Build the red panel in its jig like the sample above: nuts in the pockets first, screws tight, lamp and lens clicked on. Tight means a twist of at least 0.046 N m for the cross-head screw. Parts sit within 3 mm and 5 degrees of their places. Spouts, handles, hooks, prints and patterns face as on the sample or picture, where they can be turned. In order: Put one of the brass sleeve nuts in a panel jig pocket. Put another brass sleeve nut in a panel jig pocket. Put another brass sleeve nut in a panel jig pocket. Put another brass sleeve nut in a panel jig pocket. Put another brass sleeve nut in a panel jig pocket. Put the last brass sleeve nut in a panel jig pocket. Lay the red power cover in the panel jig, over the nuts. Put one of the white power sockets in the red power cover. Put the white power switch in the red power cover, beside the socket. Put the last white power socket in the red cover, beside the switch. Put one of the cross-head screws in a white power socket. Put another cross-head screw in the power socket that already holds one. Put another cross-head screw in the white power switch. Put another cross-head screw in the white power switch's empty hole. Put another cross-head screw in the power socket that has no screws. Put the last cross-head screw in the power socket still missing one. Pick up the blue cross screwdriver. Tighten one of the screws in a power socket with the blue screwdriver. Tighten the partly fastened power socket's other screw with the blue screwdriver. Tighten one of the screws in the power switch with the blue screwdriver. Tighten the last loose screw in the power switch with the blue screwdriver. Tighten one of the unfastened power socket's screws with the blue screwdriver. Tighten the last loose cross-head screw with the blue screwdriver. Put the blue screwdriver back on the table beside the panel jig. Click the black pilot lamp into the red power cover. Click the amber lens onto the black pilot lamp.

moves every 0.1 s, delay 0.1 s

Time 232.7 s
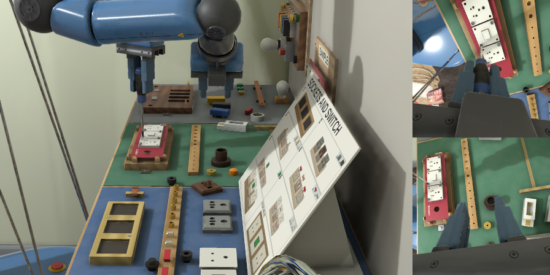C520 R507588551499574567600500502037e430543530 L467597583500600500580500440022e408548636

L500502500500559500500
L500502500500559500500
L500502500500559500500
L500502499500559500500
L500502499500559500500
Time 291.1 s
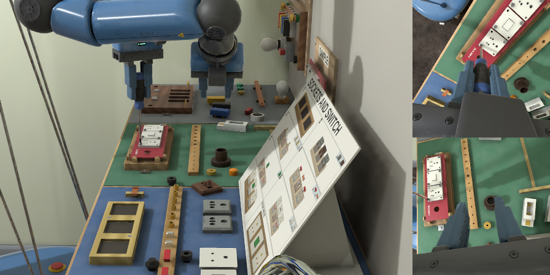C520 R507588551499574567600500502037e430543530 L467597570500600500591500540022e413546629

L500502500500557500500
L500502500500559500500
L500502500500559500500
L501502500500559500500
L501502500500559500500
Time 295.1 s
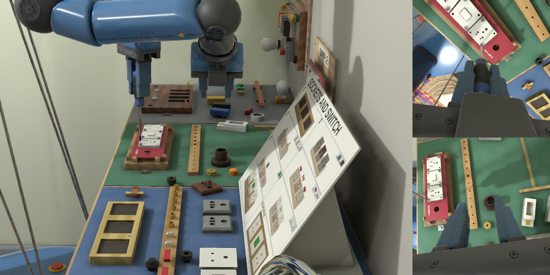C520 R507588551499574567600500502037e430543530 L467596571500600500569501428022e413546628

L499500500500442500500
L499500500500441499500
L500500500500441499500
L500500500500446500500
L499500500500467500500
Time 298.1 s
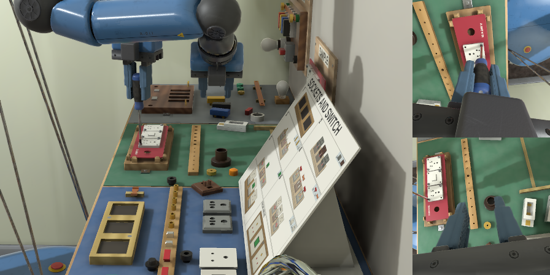C520 R507588551499574567600500502037e430543530 L467597570500600500409500540022e413546628

L500502500500559500500
L500502500500555500500
L500501500500533500500
L500499500499506499500
L500496500499477499500
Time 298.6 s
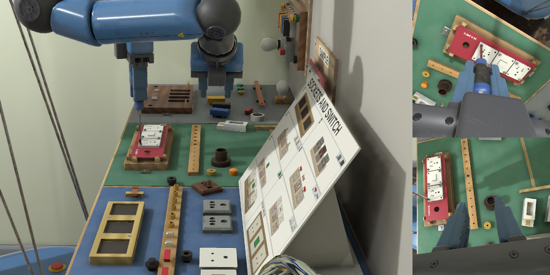C520 R507588551499574567600500502037e430543530 L466597570500600500469500595022e413546628

L500493500500455500500
L500494500500445500500
L500498500500442500500
L500500500500442500500
L501500500500442500500
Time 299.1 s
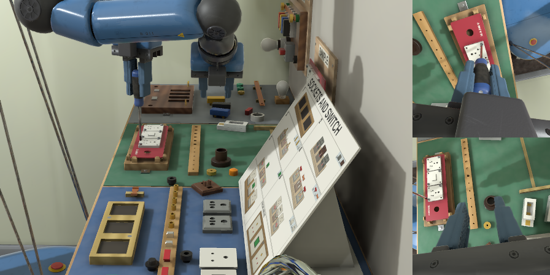C520 R507588551499574567600500502037e430543530 L467595570500600500406500534022e412546628

L501500500500442500500
L501500500500442501500
L500500500500442500500
L500500501500442500500
L500500501500442500500
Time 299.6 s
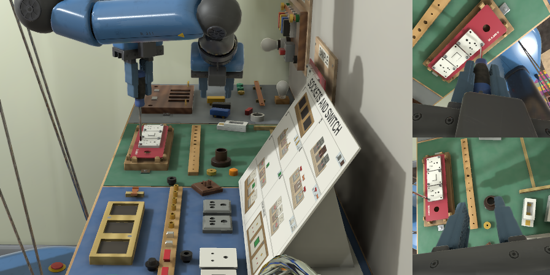C520 R508588551498574567600500502037e430543530 L467596570500600500428500431022e413546628

L500499501500441500500
L500499500500441500500
L499500500500442500500
L499500501500442500500
L499500501500441500500
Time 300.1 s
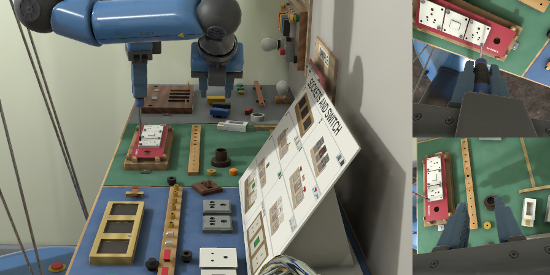C520 R507588551499574567600500502037e430543530 L467596570500600500531501405022e413546628

L500500500500442500500
L499500500500442500500
L499500500500441499500
L499500500500441499500
L499500500500442500500
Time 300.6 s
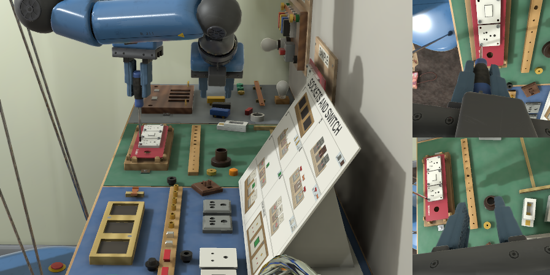C520 R508588551498574567600500502037e430543530 L467596570500600500599500488022e413546629

L499500500500446500500
L500500500500467500500
L500500500500489500500
hold
L500499500
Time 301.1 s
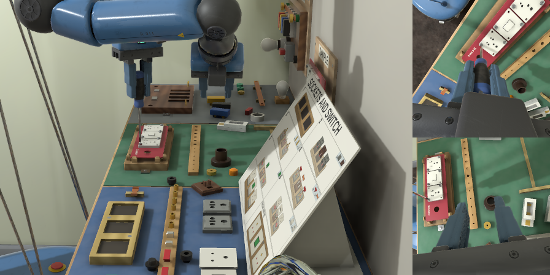C520 R508588551499574567600500502037e430543530 L466596570500600500587500549022e412546629

L500500500
L500503500
L500506500500505500500
L500504500500526500500
L500502501500547500500
L500502501499557500500
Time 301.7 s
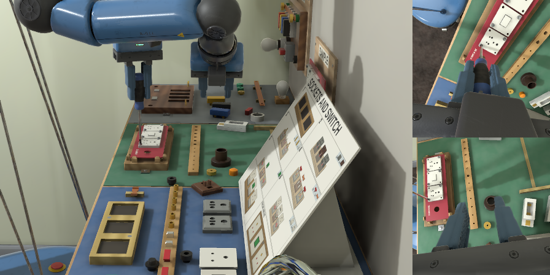C520 R507588551499574567600500502037e430543530 L467597570500600500597500523022e413546628

L501502500500559500500
L500502500500559500500
L500502500500559500500
L500502500500559500500
L500502500500559500500
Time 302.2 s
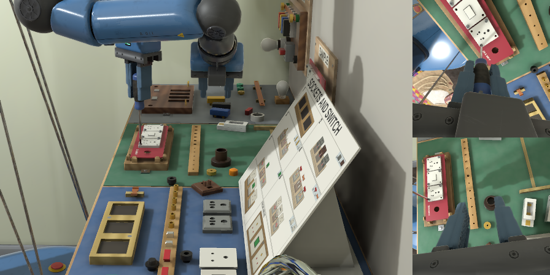C520 R507588551499574567600500502037e430543530 L467597570500600500564500423022e413546629

L500502500500558500500
L500502500500558500500
L500502500500559500500
L500502499500559500500
L500502499500559500500
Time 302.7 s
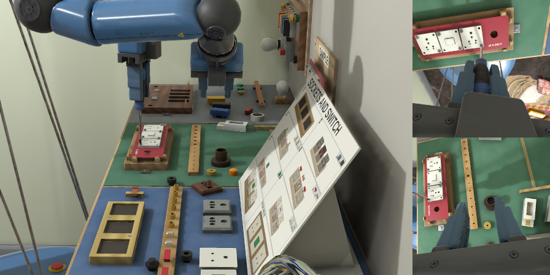C520 R507588551499574567600500502037e430543530 L467597570500600500459500409022e413546628

L500502500500559500500
L499502500500559500500
L499502500500559499500
L499502500500559499500
L499502500500559500500
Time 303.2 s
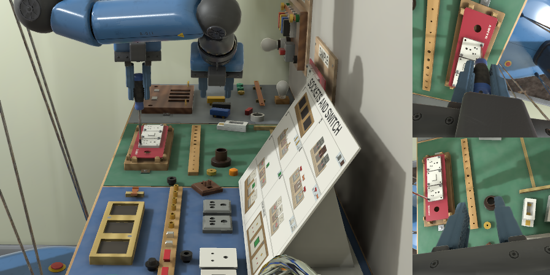C520 R507588551499574567600500502037e430543530 L467597570500600500400500497022e413546628

L500502500500559500500
L500502501500559500500
L500502501500559500500
L500502501499555500500
L500501501500533500500
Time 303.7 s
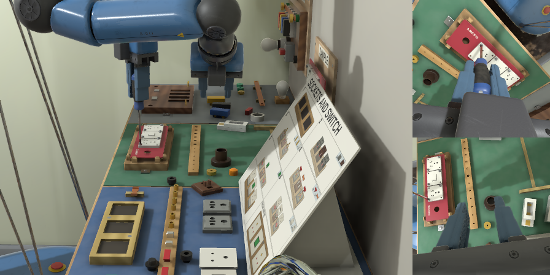C520 R507588551499574567600500502037e430543530 L466597570500600500453500588022e413546628

L500500500500506500500
L500496500500477500500
L500493500500455500500
L500494499500445500500
L500498499500443500500
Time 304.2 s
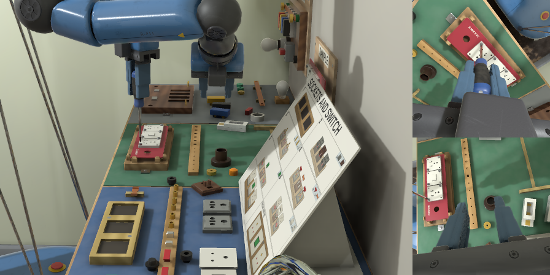C520 R508588551498574567600500502037e430543530 L467596570500600500430500571022e413546628

L500500500500442500500
L500500500500442500500
L501500500500442500500
L501500500500442500500
L501500501500441500500
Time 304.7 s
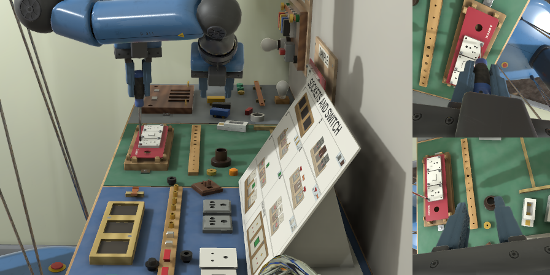C520 R508588551499574567600500502037e430543530 L467596570500600500405500469022e413546628

L500499501500441500500
L500500500500442500500
L500500500500442500500
L500500501500442500500
L500500501500442500500
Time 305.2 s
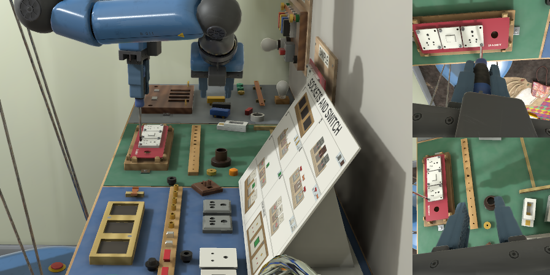C520 R507588551499574567600500502037e430543530 L467596570500600500487500401022e413546628

L499500501500441500500
L499500500500441500500
L499500500500442500500
L500499500499442500500
L500499501499442500500
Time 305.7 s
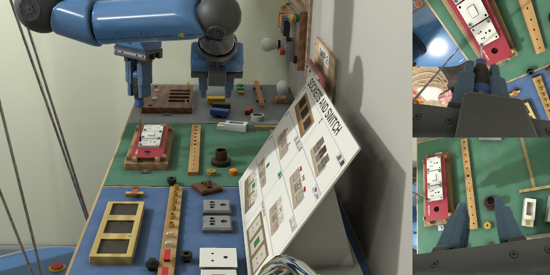C520 R507588551499574567600500502037e430543530 L467596570500600500584500446022e413546628

L499500501500442500500
L499500500500441500500
L499500499500445500500
L499500500500467500500
L500500500500489500500
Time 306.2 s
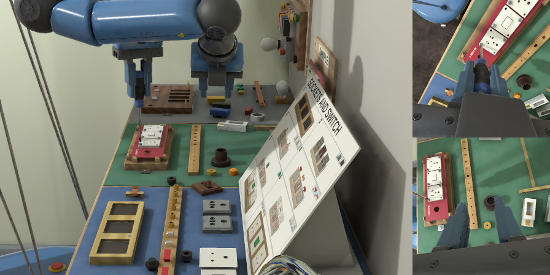C520 R507588551499574567600500502037e430543530 L467596570500600500589500545022e412546629

hold
hold
L499503500500501500500
L499506500500505500500
L500505500501524500500
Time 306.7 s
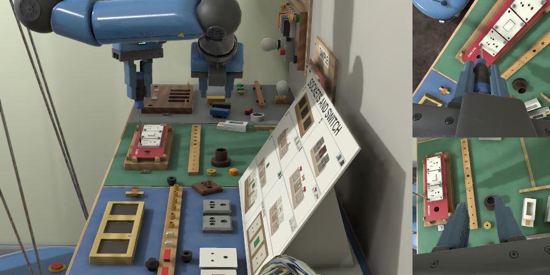C520 R507588551499574567600500502037e430543530 L467597571500600500588500548022e412546629

L500502500500544500500
L500502501500553500500
L500502501500555500500
L501502500500555500500
L501502500500555500500
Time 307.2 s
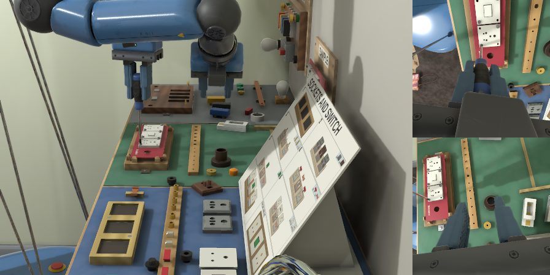C520 R507588551499574567600500502037e430543530 L467597570500600500593500464022e412546629

L500502500500555500500
L500502500500555500500
L500502500500556500500
L500502500500555500500
L500502500500555500500
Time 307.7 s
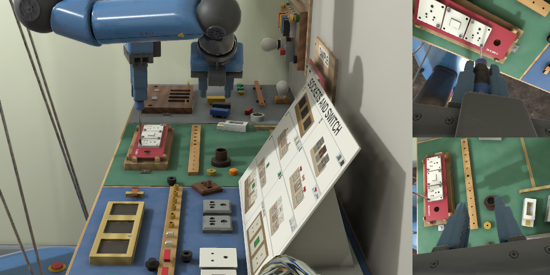C520 R507588551499574567600500502037e430543530 L467597570500600500516500401022e413546628

L500502500500555500500
L500502500500555500500
L500502500500556500500
L500503499500556500500
L500503499500555500500
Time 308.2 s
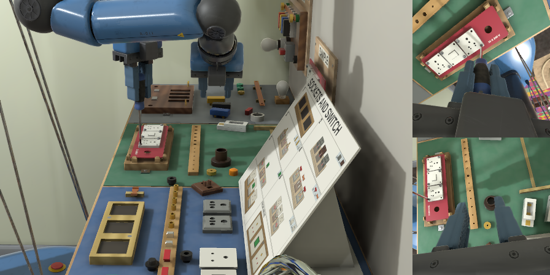C520 R507588551499574567600500502037e430543530 L467597570500600500423500437022e413546628

L499503500500555500500
L499503500500555500500
L499503500500555500500
L499503500499555500500
L499503501499556500500
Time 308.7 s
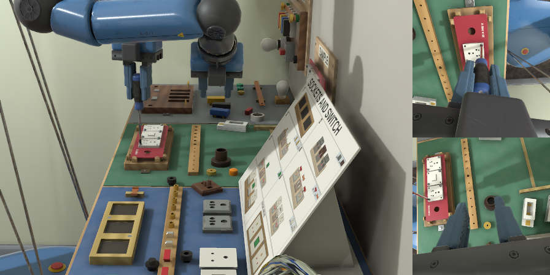C520 R507588551499574567600500502037e430543530 L467597570500600501406500534022e413546628

L500502501499552500500
L500501500500531500500
L500500500500506500500
L500496500500478500500
L500493500500455500500
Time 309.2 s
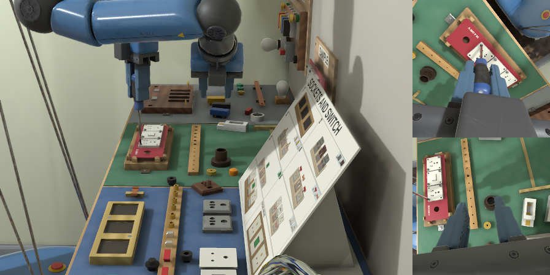C520 R507588551499574567600500502037e430543530 L466597570500600500435500576022e412546628

L501495500500445500500
L501499500500442500500
L500500500500442500500
L500500500500442500500
L500501500500442500500
